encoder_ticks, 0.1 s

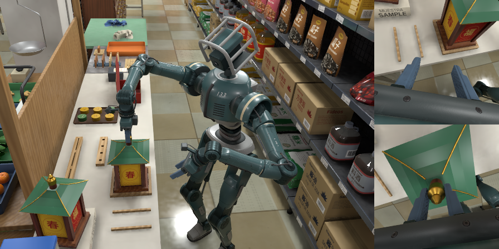R joints 115 14 -115 67 -60 84 84, 547 -79 274, 0 0 -100, -61 -80 0, 29. L joints 48 63 -41 117 -93 63 -12, 477 189 229, 40 -58 -70, -82 -57 0, 58. Torso joints 456. Base. Camera 1118 1023 1154, -53 -64 -55, -79 62 4
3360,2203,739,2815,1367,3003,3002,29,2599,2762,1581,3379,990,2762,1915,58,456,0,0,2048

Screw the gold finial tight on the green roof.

3365,2201,730,2815,1375,2997,3085,19,2599,2762,1581,3379,990,2762,1915,58,456,0,0,2048
